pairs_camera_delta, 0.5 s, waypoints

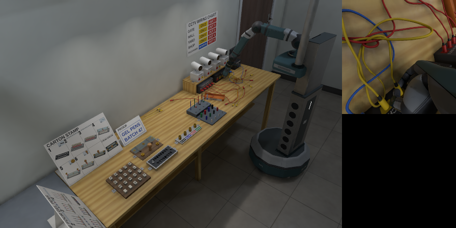R 547 -389 2526, 8 16 98, -53 84 -9, 1, tips 19 34 106, 19 55 108, 7 45 63. Base. Camera 1243, -6 -80 -59

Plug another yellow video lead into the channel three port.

position x=+0 y=-3 z=-1 rotation rx=+0.3 ry=-0.2 rz=+0.5 grip=-1 thumb thumb_x=+0 thumb_y=+13 thumb_z=-7 index index_x=+4 index_y=-17 index_z=-13 middle middle_x=+0 middle_y=+0 middle_z=+0 | base forward=+0 left=+0 turn_left=+0.0
